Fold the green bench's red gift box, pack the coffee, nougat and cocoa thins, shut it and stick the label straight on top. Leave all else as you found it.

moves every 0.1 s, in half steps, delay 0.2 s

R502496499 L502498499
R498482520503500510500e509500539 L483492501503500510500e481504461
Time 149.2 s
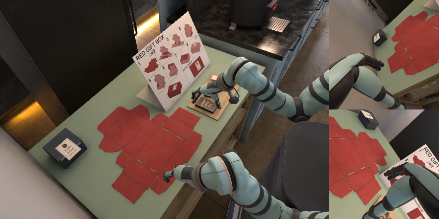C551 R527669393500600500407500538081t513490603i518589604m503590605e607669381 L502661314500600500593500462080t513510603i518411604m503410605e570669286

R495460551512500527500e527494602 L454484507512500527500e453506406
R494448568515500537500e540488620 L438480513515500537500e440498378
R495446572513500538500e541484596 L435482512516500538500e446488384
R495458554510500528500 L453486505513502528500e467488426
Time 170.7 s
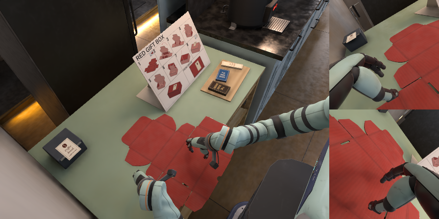C551 R517706360503600501420502560053t513510605i518564605m504585605e595691378 L471698332522594527583497444046t513486605i517421606m504434605e520695258

R497514487m500488500 L482492507522496489500t501488498i500504500m500505499
R500514497t500499500 L481494508522494489500t499500500m500501500
R503514500t500511499i500492499m500498500 L482494510522494489500t500498500i500503500m500501500
R503512500501500502500t500501500i500501500m500498500 L484496508522496489500t499506501i500503500m500498501
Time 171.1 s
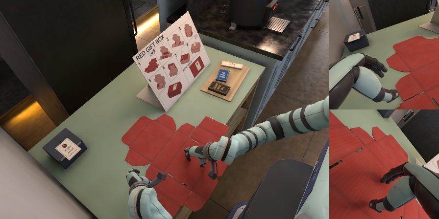C551 R514709353500600501419500559046t513512605i518565605m504575605e593690377 L467696334528587541585498447042t513487604i517430605m504434605e520695259

R504510499509500511500t500502500i500499500 L484500506522496489500
R507510499515500521500t501511498i500497499m500494499 L482502507522494489500t500503500
R507510499519500526500t501517497i500491498m500492499 L484504508521494488500e502502499
R507510499520500527500t501516497i500493498 L488504507521494488500e497500487
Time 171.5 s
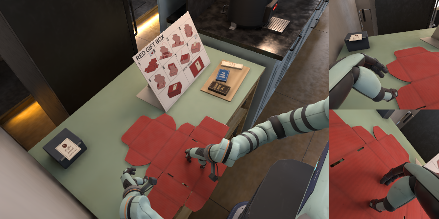C551 R515711353496600503420495559042t513512605i518563605m504571605e595690378 L462695336534574558586500450038t512486605i517434605m504435605e521695259

R506508498521500529500t500511498i500498500 L489504506521496491500
R506508498521500529500t500502500i500504501e510494518 L490508503522496489500
R506506501520500527500t500497501i500505501e507494518 L491514505522494489500e509504495
R504506499519500526500t500495502i500505501m500501501 L496516508522498489500e500500487
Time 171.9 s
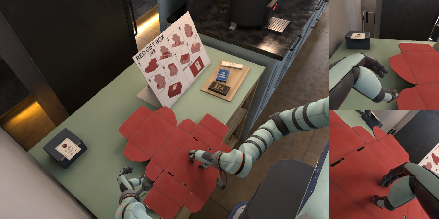C551 R515711352476595518423470556024t513523603i518556603m504564604e599691381 L459696338537561570588500453040t513487604i517434605m504435606e521695258

R503506500513500515500t500494502i500505501 L514510530521516488500
Rm500502501 L532502554518534488500
Rt500492501i500503500 L539496563512540490500
L544492562509538492500
